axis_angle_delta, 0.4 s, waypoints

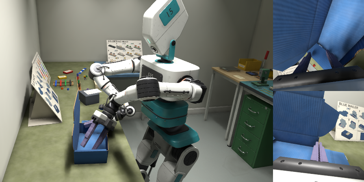R 458 -139 877, 89 -32 -32, -33 -94 2, 2. L 516 83 889, 62 20 -76, -74 -16 -65, 67. Base. Camera 819 1014 1564, -47 -80 -36, -87 48 6

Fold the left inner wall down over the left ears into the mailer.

right position: 0.0 -0.3 -1.1; rotation: -0.29 0.92 -0.27 2.7; gripper: 0.0
left position: 1.5 1.0 -1.0; rotation: -0.06 0.11 0.99 0.7
base: 0.0 0.0 -0.1
